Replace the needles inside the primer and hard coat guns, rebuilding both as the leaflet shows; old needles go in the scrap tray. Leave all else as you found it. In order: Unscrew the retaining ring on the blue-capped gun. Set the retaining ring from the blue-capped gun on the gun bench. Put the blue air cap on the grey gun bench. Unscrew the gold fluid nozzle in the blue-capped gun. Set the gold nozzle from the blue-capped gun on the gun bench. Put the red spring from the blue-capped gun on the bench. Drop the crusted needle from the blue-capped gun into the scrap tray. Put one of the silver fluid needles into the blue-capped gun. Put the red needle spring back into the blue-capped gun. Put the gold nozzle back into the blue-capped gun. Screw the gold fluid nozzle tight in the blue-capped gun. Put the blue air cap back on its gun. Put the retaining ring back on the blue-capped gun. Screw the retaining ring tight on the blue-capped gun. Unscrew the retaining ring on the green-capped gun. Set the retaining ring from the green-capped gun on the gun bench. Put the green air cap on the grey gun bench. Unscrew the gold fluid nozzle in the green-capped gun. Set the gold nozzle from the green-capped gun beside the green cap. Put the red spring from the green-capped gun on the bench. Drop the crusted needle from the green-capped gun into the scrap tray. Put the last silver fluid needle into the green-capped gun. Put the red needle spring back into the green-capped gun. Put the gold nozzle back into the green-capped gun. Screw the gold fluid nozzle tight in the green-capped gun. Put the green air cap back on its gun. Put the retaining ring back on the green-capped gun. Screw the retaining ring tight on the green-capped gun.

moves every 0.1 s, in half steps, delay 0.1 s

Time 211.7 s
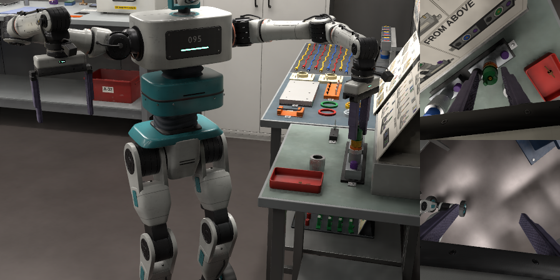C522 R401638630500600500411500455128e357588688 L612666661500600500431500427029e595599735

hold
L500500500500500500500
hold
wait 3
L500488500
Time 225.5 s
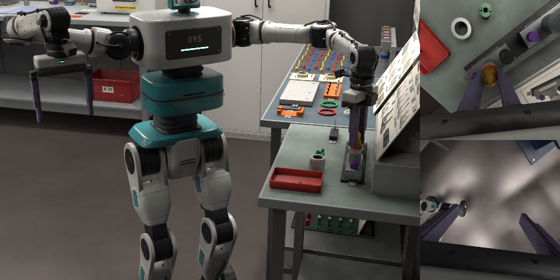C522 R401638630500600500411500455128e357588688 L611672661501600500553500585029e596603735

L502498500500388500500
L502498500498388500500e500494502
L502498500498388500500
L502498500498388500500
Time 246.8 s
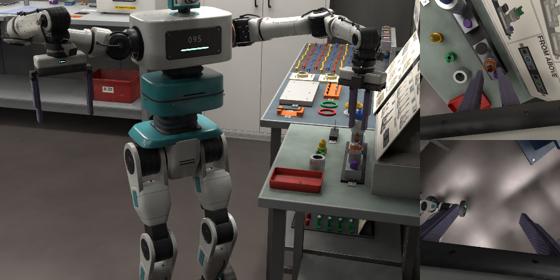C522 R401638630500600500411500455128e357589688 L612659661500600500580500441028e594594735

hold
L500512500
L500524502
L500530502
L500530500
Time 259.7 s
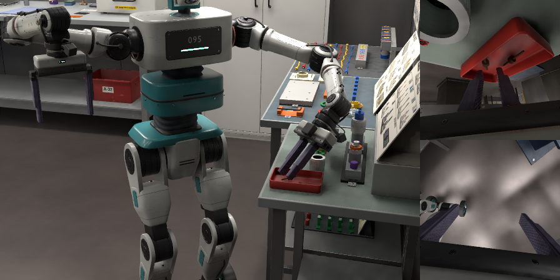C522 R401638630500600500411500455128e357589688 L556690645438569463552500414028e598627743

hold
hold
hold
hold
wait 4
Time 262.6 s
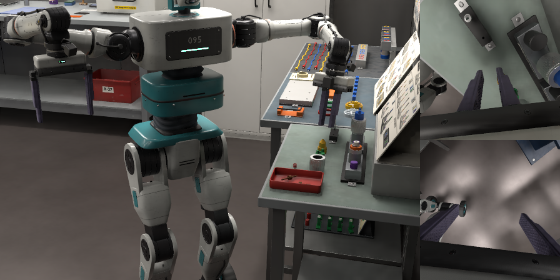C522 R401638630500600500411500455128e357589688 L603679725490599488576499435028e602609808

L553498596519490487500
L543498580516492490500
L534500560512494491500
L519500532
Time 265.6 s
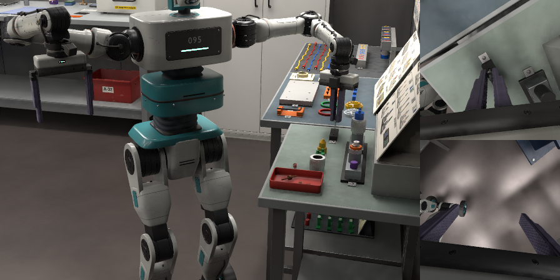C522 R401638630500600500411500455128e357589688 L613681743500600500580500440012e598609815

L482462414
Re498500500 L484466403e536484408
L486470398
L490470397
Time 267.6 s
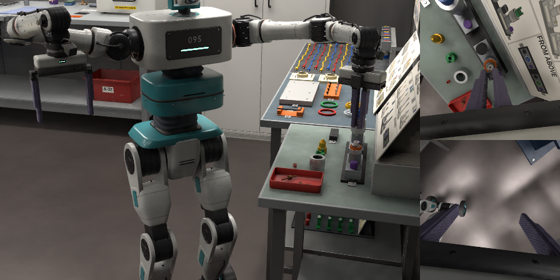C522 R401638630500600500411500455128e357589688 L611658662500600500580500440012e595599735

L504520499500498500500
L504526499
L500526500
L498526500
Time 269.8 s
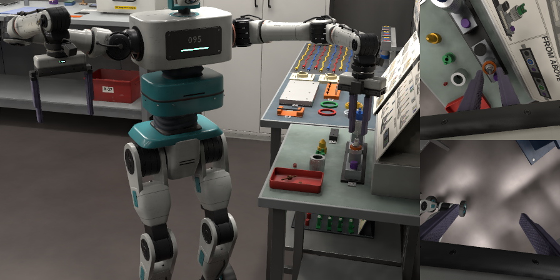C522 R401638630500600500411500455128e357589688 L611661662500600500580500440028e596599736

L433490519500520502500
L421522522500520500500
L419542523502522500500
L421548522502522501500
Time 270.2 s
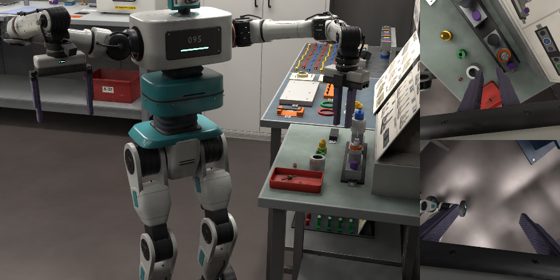C522 R401638630500600500411500455128e357589688 L596661666501600499570499428028e599600741

L423552522500522502500
L425554521500522502500
L427554521500520502500e502518501
L429554520500520502500e499514496
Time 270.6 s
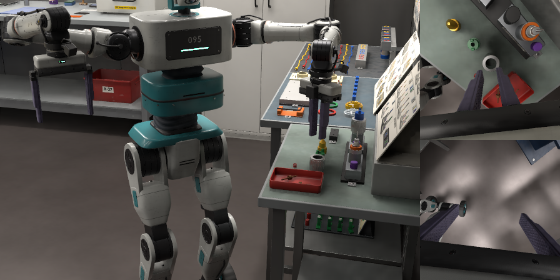C522 R401638630500600500411500455128e357588688 L579672671501600500557500418028e600605743

L442546517500518502500
L459534510500512502500
L479516505500506500500
L493506504500502500500
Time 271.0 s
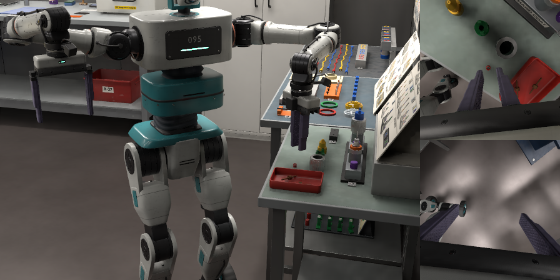C522 R401638630500600500411500455128e357589688 L568681674500600500547500412028e600607741

L500500500
hold
L500502500
L500512500
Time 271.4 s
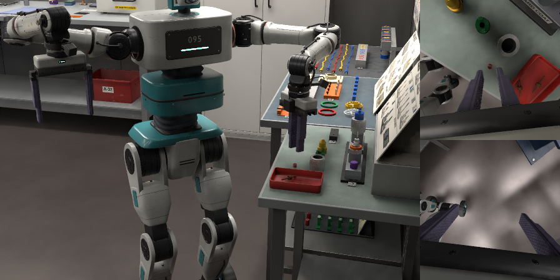C522 R401638630500600500411500455128e357589688 L568681674500600500547500412028e600607742

L500524500
L500540500
L500550500
L500548500
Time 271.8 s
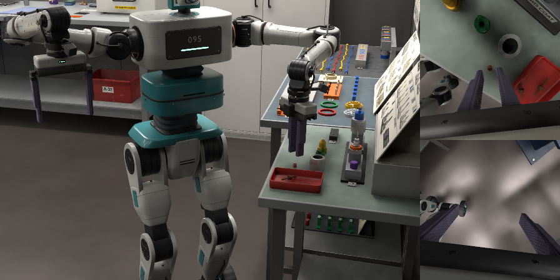C522 R401638630500600500411500455128e357589688 L568688674500600500547500412028e600611741

L500538500
L500526500
L500516500
hold
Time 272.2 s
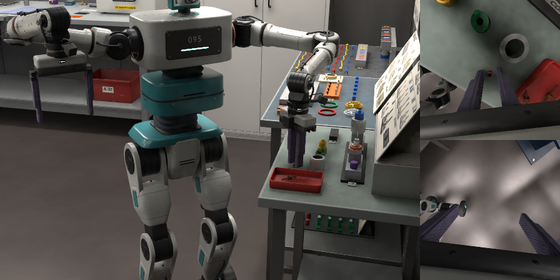C522 R401638630500600500411500455128e357589688 L568695674500600500547500412028e599614741

hold
L500500500500500500472
hold
hold
hold
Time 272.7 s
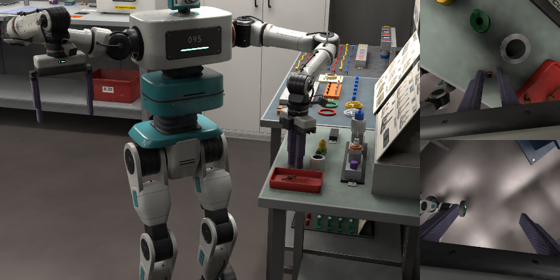C522 R401638630500600500411500455128e357589688 L568696674500600500547500412013e599614741

hold
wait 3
L500492500
L502480500
L514454497500492500500
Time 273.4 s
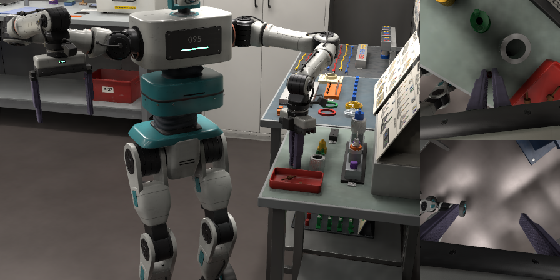C522 R401638630500600500411500455128e357589688 L568694674500600500547500412010e599613741

L527430493500484500500e506464507
L546422486500480502500e504460507
L562426482500480502500
L571432480500478500500
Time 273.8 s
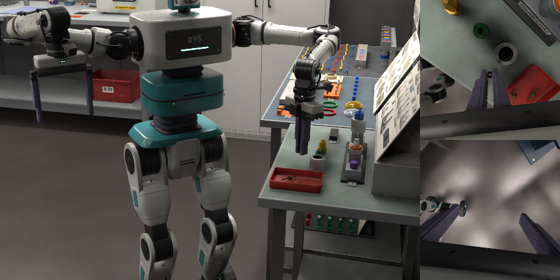C522 R401638630500600500411500455128e357589688 L576680672499600500557500418010e600606743

L577438478501478498500
L581442477501478498500
L585448476500478498500
L587452476500480498500
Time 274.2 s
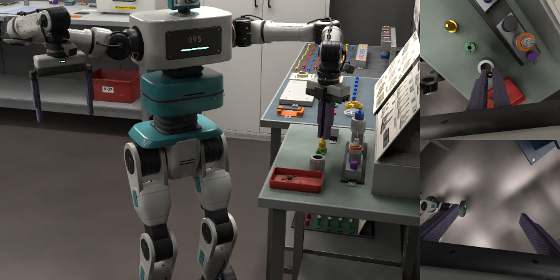C522 R401638630500600500411500455128e357589688 L593666667499600501570501429010e599602741

L585458476500480498500
L571472480500482498500
L556488484500488498500
L531496490500494498500
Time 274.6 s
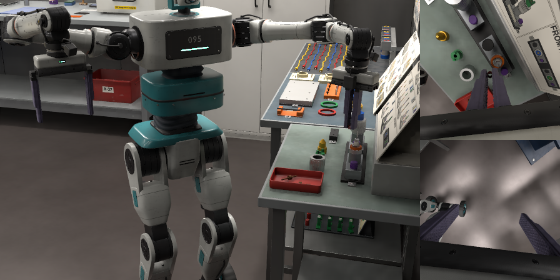C522 R401638630500600500411500455128e357589688 L609659662499600500579501439010e595599735

L509500496
hold
hold
hold
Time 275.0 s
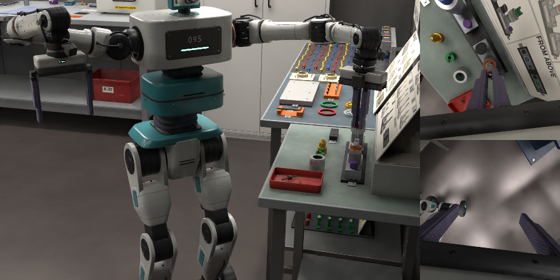C522 R401638630500600500411500455128e357589688 L612658661500600500580500440010e595599734

L500508502
L499518502
L498528500e503506505
L500534500
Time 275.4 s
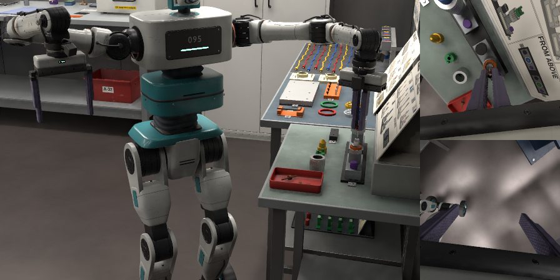C522 R401638630500600500411500455128e357589688 L612661662500600500580500440010e595600735

L500528500
L500522500
hold
L500504500
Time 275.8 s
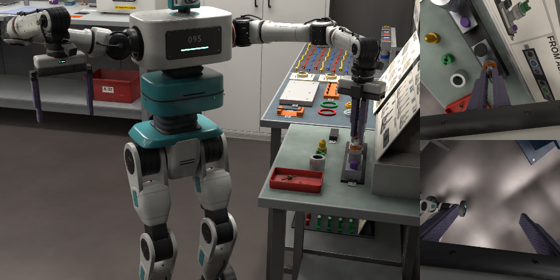C522 R401638630500600500411500455128e357589688 L612667662499600500580501441010e596602735

hold
hold
L500500500500500500518
hold
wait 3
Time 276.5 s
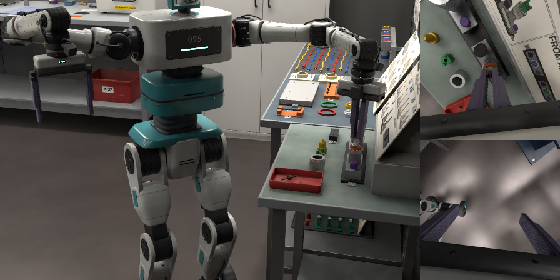C522 R401638630500600500411500455128e357589688 L612667662500600500580500441026e596602735

hold
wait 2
L500478500
L499456504500500500520
L491450523500504500500
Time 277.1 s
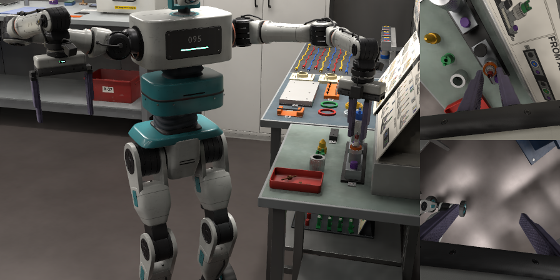C522 R401638630500600500411500455128e357589688 L612663662500600500580500441028e596601735

L482462544500506500500
L475492562500508500500
L469522574500510500500e537506581
L466542579502510501500e531510583
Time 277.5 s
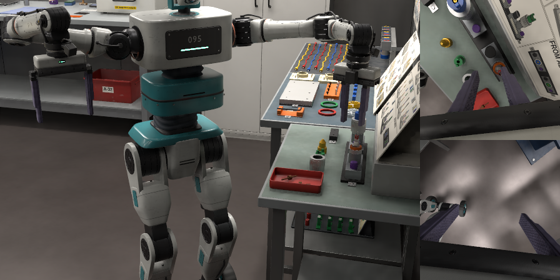C522 R401638630500600500411500455128e357589688 L607659672500600499577499436048e603600749

L468548576502510501500
L469552574500510502500
L471554571500508502500
L470556569500508502500
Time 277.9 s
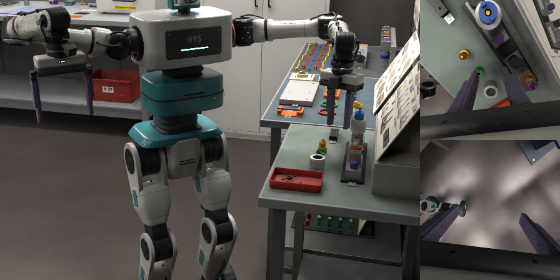C522 R401638630500600500411500455128e357589688 L601669689501600499572499431048e607604766

L471554565502510501500
L476544553502508501500
L483532537500504502500
L490518519500502502500
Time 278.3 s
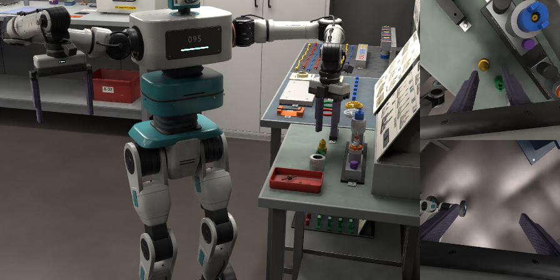C522 R401638630500600500411500455128e357589688 L595679701500600500568500427048e608608776

hold
hold
L500500500
L500502500
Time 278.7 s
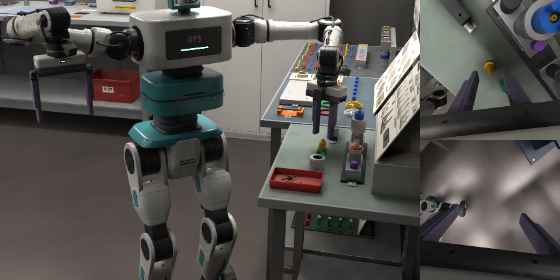C522 R401638630500600500411500455128e357589688 L594681703500600500568500426048e608608776

L500512502
L502526501
L502548500
L500566498
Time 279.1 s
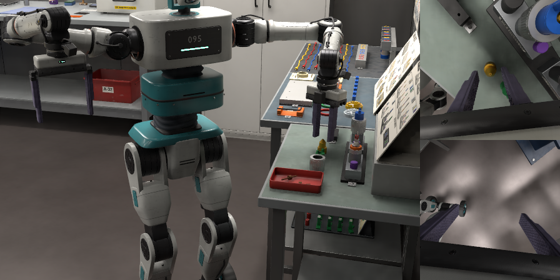C522 R401638630500600500411500455128e357589688 L594687703500600500568501426048e608610776

L500556500
L500534500e500502494
Re500494502 L500514500
L500502500500500498500
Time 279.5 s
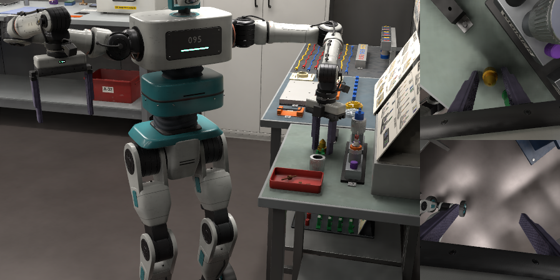C522 R401638630500600500411500455128e357588688 L594695703500600500568500426048e608611775

hold
L500500500500500500460
L500500500500500500460
L500500500500500500460
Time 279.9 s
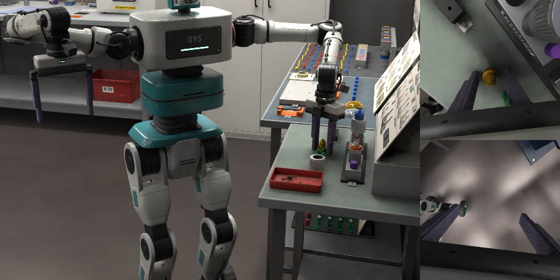C522 R401638630500600500411500455128e357588688 L594695703500600500568500426038e608611775

L500500500500500500462
hold
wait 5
L500492500
L501480498
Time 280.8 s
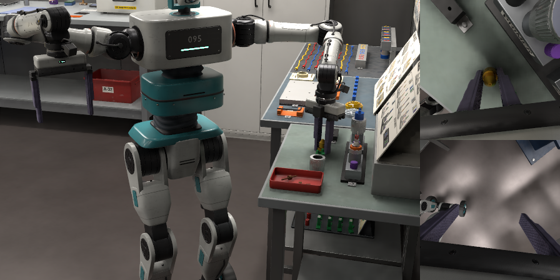C522 R401638630500600500411500455128e357588688 L595695703500600500568500426029e608611775

L506456484500498500500
L512434468500494500500
L521424451500490500500
L526424440500490500500
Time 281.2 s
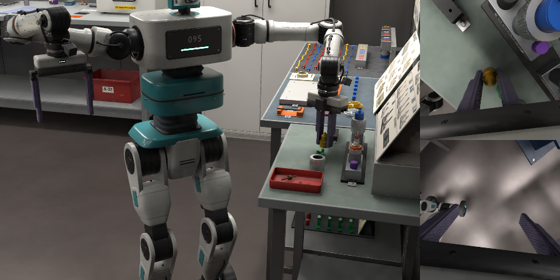C522 R401638630500600500411500455128e357588688 L596684698500600500570500428029e608607770

L528430431500492500500
L529434429500492500500
L531436426500490498500
L532440424500490498500
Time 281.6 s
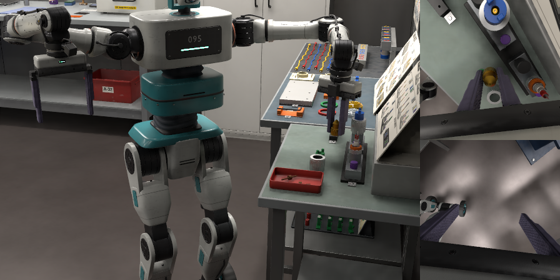C522 R401638630500600500411500455128e357588688 L603669683499600500575501434029e605603756

L534446421500490498500
L534454421500492498500
L529474435500494498500
L521496453499494496500
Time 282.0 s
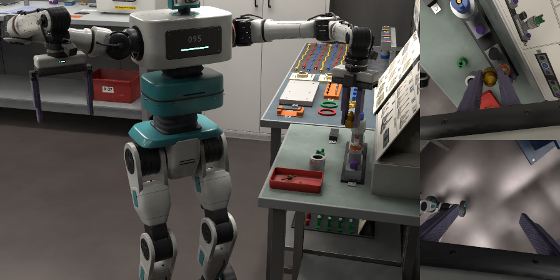C522 R401638630500600500411500455128e357588688 L609658666499600501579502439029e597599738

L512504474
hold
hold
hold
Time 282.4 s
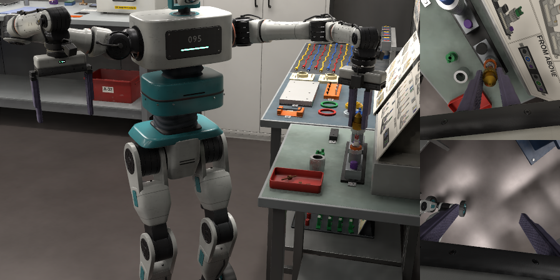C522 R401638630500600500411500455128e357588688 L611658662500600500580500440029e595599734

hold
L502508500
L502518500499500502500
L502530500e503504503
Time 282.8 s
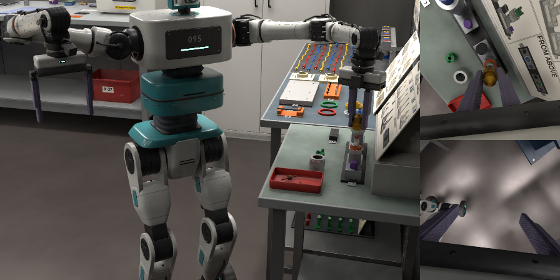C522 R401638630500600500411500455128e357588688 L612659662500600500580500440029e595600735

L502538500e503508503
L500540500e504520501
L498540500e504522501
L500532500e502512501
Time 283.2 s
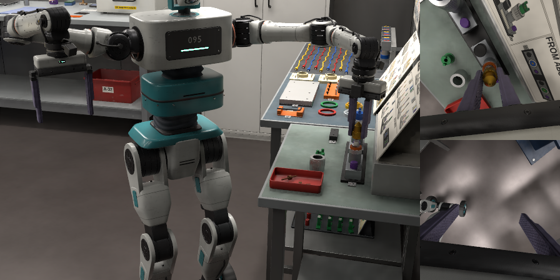C522 R401638630500600500411500455128e357588688 L612668662499600500580500440029e596603735

L500524500
L500512498
hold
hold
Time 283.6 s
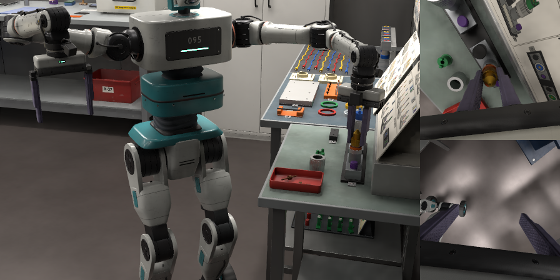C522 R401638630500600500411500455128e357588688 L612671662500600500580500440029e596604735

L502504500500542500500
L502504500500586500500
L502504500500602500500
L502504500500604500500
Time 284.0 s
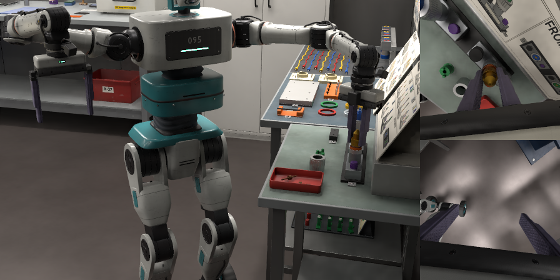C522 R401638630500600500411500455128e357588688 L612671662500600500550500414029e596605735

L502504500500604500500e499498504
L500504500500604500500
L500504500500604500500
L500504500498606500500
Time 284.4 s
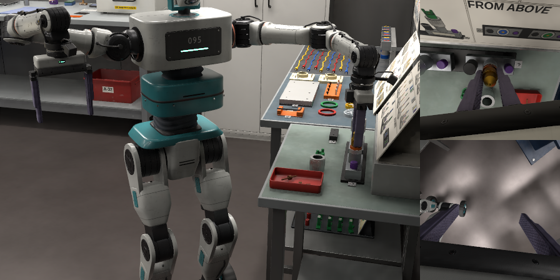C522 R401638630500600500411500455128e357588688 L612672661500600500475500403029e596605735

L500504500498606500500e503498503
L500504502500604500500
L500504502500604500500
L500504502500602500500
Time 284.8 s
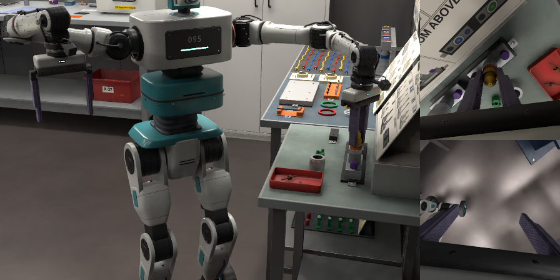C522 R401638630500600500411500455128e357588688 L612672661500600500414500449029e596605735

L502504501500602500500
L502506501500604500500e500496500
L502506501500604500500
L502506501500604500500
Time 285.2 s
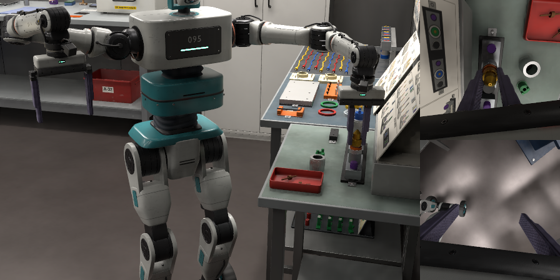C522 R401638630500600500411500455128e357588688 L611672661500600500403500525029e596605734

L502506501498602500500
L502506501498602500500
L502506501500604500500
L504506501500604498500e501498498
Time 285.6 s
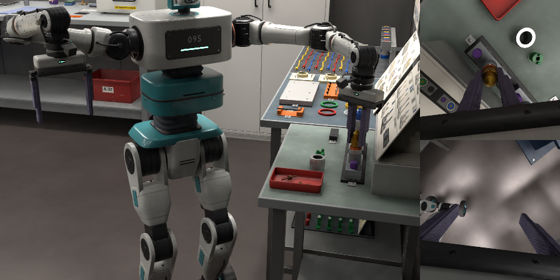C522 R401638630500600500411500455128e357588688 L611672661499600500448500586029e596606735

L504506501500604498500
L504506501500602498500
L504506501500602500500
L504506501500604500500e500502500
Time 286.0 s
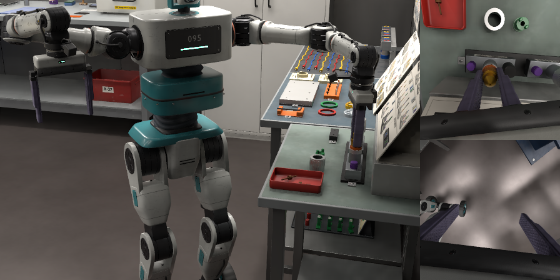C522 R401638630500600500411500455128e357588688 L611672662499600500523500597029e596606735

L504506499498604499500
L504506499500596500510
L504506499500560500500
hold
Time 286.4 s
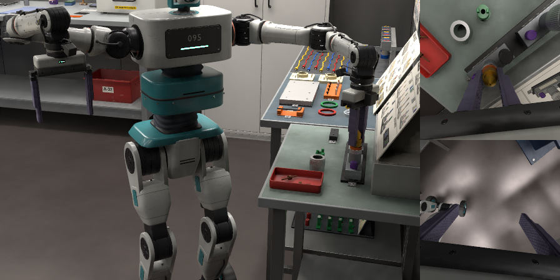C522 R401638630500600500411500455128e357588688 L611672662500600501582500558029e596607735

hold
L502502500498492500500
Re500500502 L500498500500454500500e501492504
L498496500500412500500
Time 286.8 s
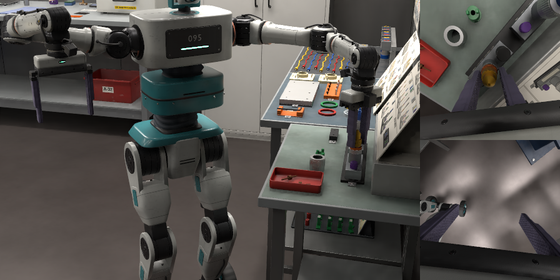C522 R401638630500600500411500455128e357588688 L612673662500600500580500560039e596606735

L500496498500394500500
L500498500500390500500
L500500500500388500500e500496500
L500498500500390500500
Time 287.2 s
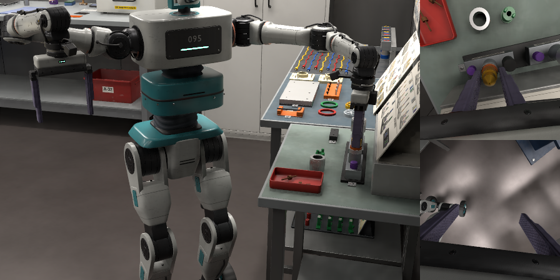C522 R401638630500600500411500455128e357588688 L612672662500600500513500599039e596606735

L500498500500390500500
L500500500502390500500
L500500500502390501500e496496499
L500500500500390500500
